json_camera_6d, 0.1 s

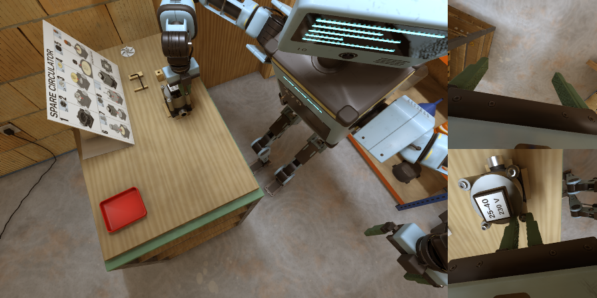R -142 -215 854, -2 42 91, 89 -41 20, 14. L 404 254 562, -3 42 91, 59 74 -32, 110. Base. Camera 838, 3 -41 -91
{"right": {"position": [-0.142, -0.215, 0.854], "rotation": [-0.453, -0.814, 0.364, 0.891, -0.406, 0.202], "gripper": 0.014}, "left": {"position": [0.404, 0.254, 0.562], "rotation": [0.806, -0.529, 0.266, 0.592, 0.740, -0.320], "gripper": 0.110}, "base": [0.000, 0.000, 0.000]}

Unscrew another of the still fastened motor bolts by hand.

{"right": {"position": [-0.142, -0.215, 0.854], "rotation": [-0.635, -0.707, 0.310, 0.772, -0.573, 0.274], "gripper": 0.000}, "left": {"position": [0.404, 0.254, 0.562], "rotation": [0.806, -0.529, 0.266, 0.592, 0.740, -0.320], "gripper": 0.110}, "base": [0.000, 0.000, 0.000]}
